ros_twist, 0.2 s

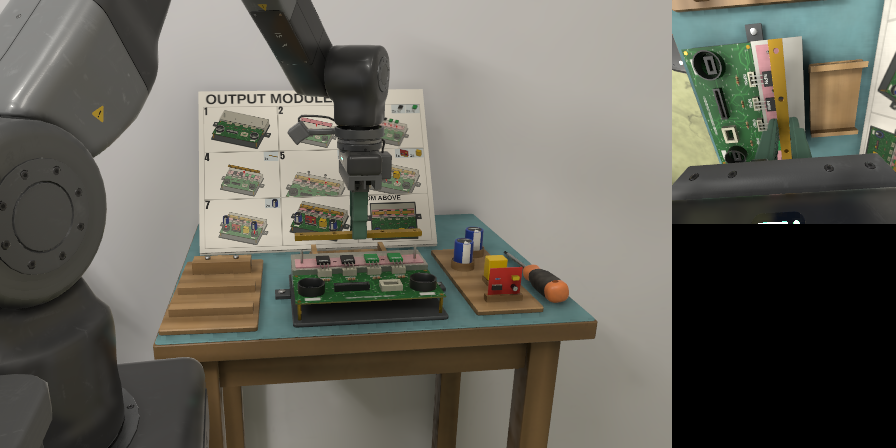R 460 -350 89, 0 0 -100, 100 -8 0, 13. Base. Camera -345 -162 360, 94 -18 -30, -19 -98 0

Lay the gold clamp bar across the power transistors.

twist: {linear: {x: -0.041, y: 0.003, z: -0.029}, angular: {x: 0.00, y: 0.00, z: 0.00}}
gripper: {position: 0.000}
cmd_vel: {linear: {x: 0.000, y: 0.000}, angular: {z: 0.00}}
